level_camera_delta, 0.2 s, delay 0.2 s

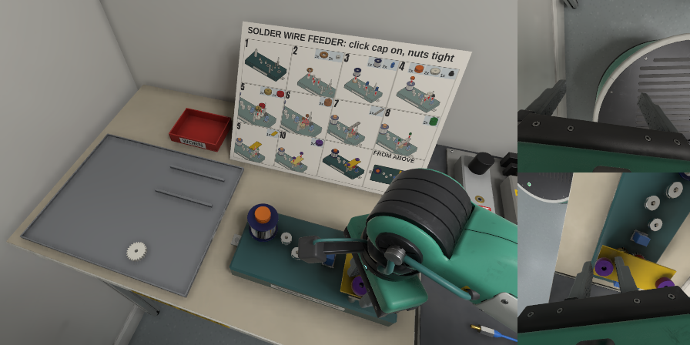R 137 464 134, 0 100 0, -20 0 98, 34. L -438 1001 20, 4 99 15, 91 2 -41, 110. Camera 1434, -3 80 60, 100 3 0

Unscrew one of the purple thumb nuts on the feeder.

R500500499500545500468 L500500500500500500500
